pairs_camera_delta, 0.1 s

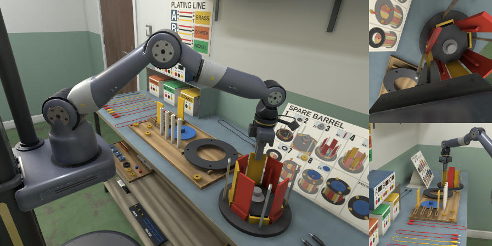R 251 112 792, -3 89 45, -12 44 -89, 5. Base. Camera 605, 4 -89 -45

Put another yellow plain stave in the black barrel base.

position x=-1 y=+4 z=+2 grip=-5 | base forward=+0 left=+0 turn_left=+0.0
